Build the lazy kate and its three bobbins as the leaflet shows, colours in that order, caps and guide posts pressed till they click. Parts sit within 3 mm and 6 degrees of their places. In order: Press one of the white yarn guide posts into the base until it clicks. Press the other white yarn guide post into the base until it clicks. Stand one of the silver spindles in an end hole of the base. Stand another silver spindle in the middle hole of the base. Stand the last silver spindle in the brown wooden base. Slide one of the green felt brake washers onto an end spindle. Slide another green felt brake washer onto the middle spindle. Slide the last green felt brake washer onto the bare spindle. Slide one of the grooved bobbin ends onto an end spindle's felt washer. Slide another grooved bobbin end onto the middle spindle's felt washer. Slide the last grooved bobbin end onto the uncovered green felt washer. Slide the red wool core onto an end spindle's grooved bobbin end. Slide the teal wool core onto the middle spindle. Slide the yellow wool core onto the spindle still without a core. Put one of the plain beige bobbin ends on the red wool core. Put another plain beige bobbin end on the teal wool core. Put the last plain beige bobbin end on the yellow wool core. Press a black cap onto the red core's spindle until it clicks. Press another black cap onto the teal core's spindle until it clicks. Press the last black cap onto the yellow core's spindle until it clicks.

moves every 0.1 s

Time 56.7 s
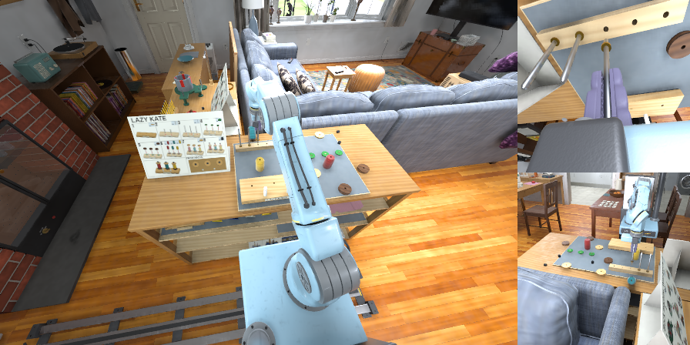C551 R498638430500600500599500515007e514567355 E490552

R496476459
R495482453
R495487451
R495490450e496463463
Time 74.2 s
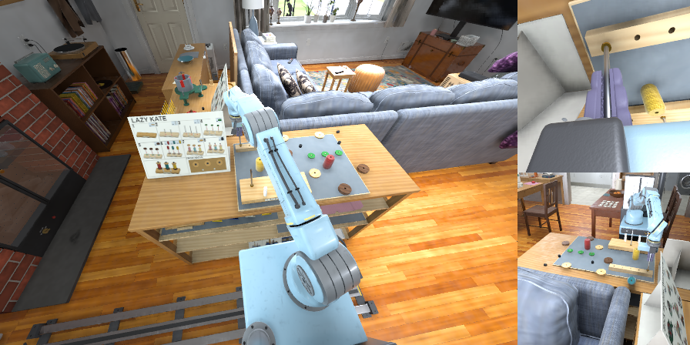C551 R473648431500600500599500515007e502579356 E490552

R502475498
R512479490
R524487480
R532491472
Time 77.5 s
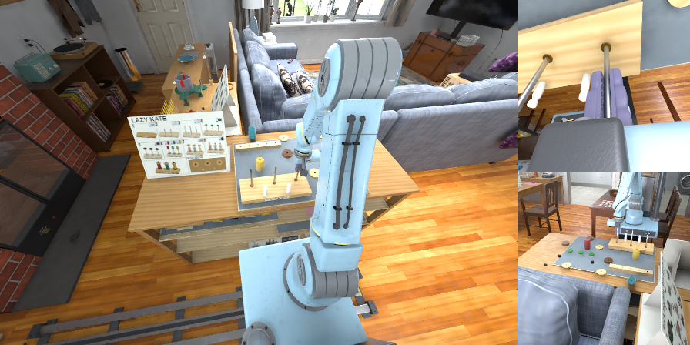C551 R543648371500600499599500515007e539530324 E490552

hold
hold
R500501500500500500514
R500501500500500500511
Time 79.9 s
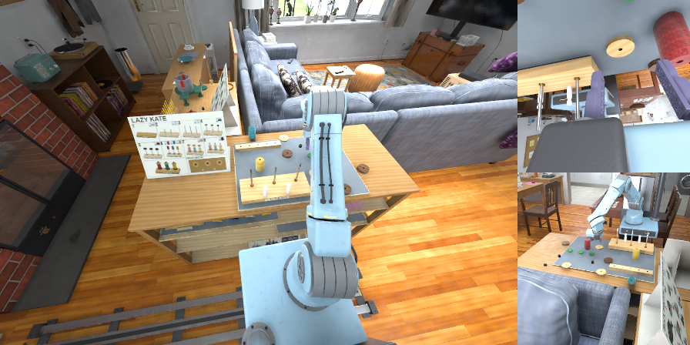C551 R563652408506589456599500515055e546569360 E490552

R512526522491500498500
R509522515494500499500
R505516509
R503508504
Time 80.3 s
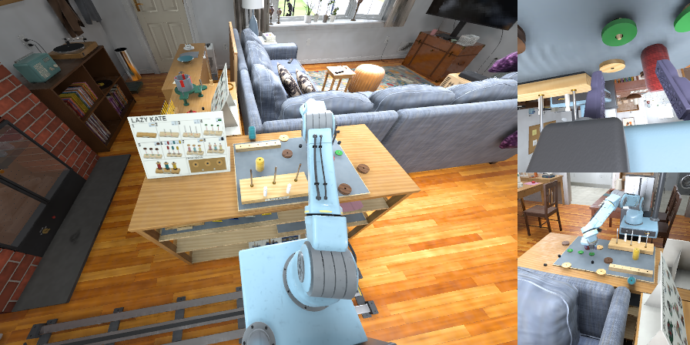C551 R567662415508585447599500515055e549588367 E490552

R501503502
hold
hold
hold
R500503499
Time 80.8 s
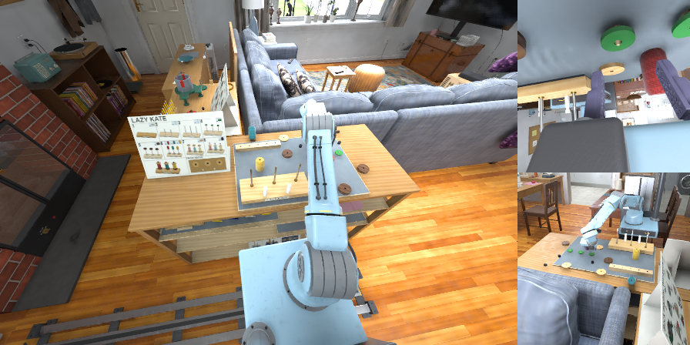C551 R567662415508585448599500515055e549589367 E490552

R500507499
R500512499
R500515499
R500514499
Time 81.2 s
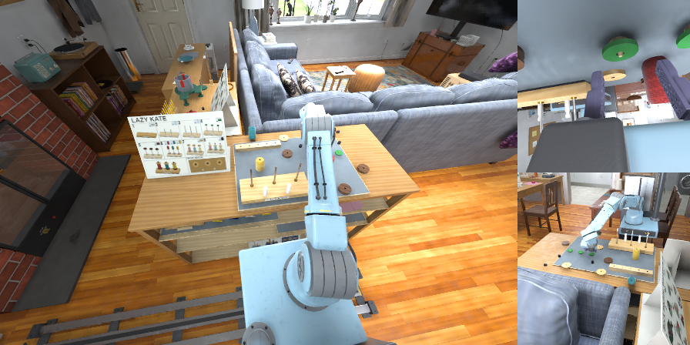C551 R567667415508585448599500515055e549591368 E490552

R500513500
R500511500
R500508500
R501503500
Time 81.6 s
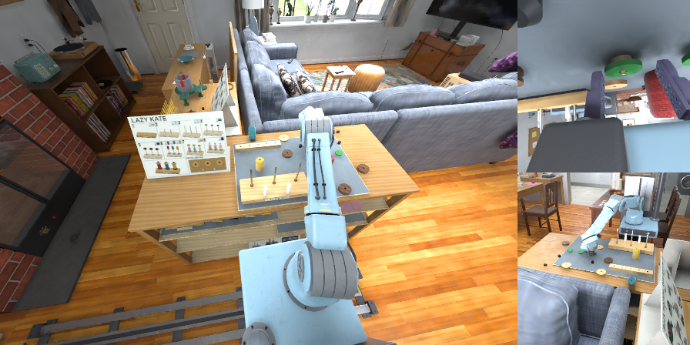C551 R567672415508585448599500515055e549594369 E490552

R502501501
R502500501500499500475
hold
hold
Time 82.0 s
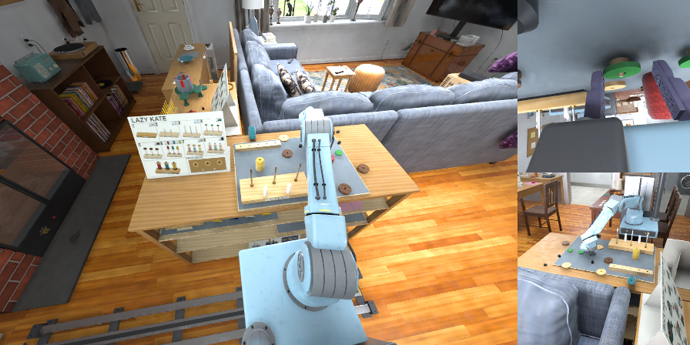C551 R568672415508585448599500515046e550595369 E490552

hold
hold
hold
hold
R500496500
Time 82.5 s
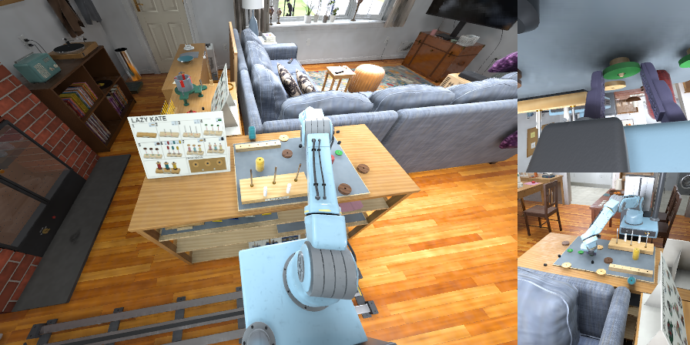C551 R568672415508585448599500515039e550595369 E490552

R499490499
R496483498
R492478496
R482477489
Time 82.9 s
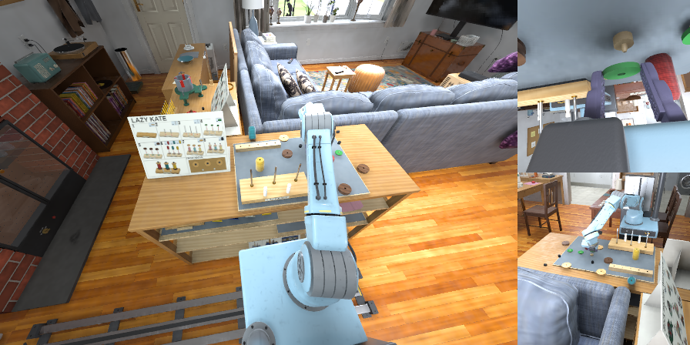C551 R565664413508585448599500515039e548589367 E490552

R471477483
R463477480499500500500
R460477478
R459478477
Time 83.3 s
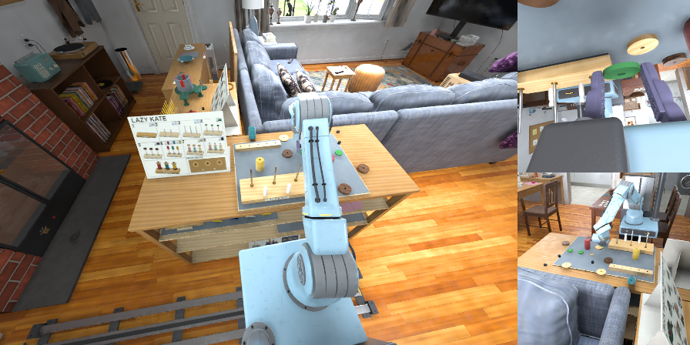C551 R549654404508585448599500515039e539573362 E490552

R459479477
R459480477e474471481
R458480477
R457480476
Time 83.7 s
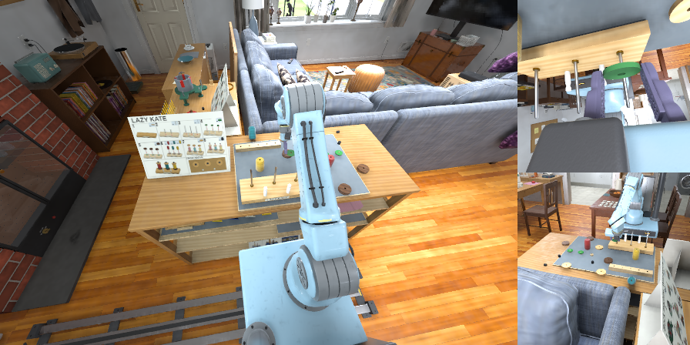C551 R531646394508585448599500515039e529560353 E490552

R458481476
R458482476
R458483477
R458483477
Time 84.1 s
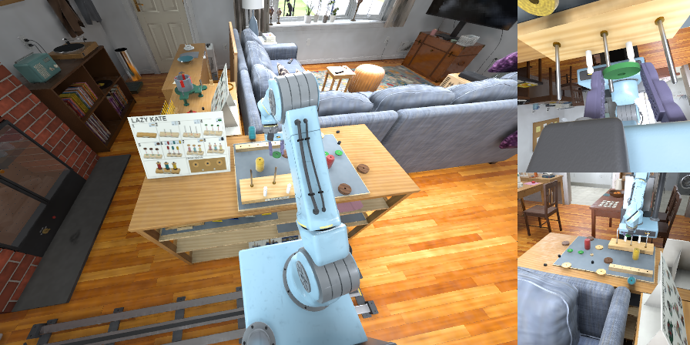C551 R513638384508585447599500515039e520550345 E490552

R458484477
R457485476
R457486476
R462489479
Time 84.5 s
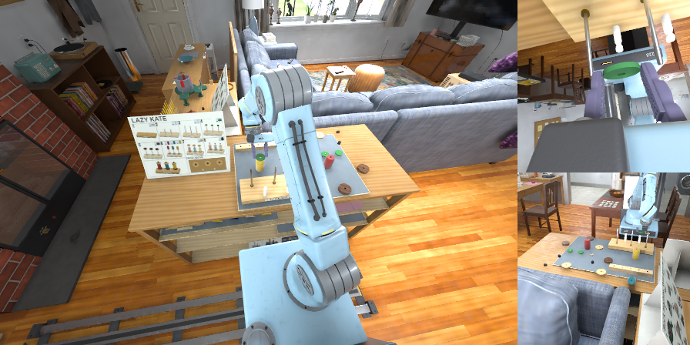C551 R495632373508585447599500516039e513544336 E490552

R469494482
R478497488
R486499492
hold
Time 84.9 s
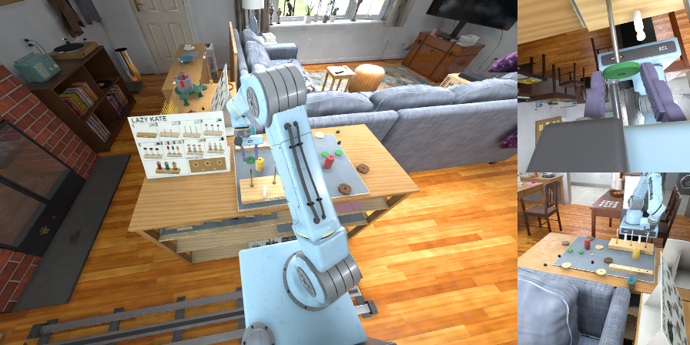C551 R486631368508585447599500515039e509543333 E490552

R499501499
hold
hold
R500500496
R501502490500500499500
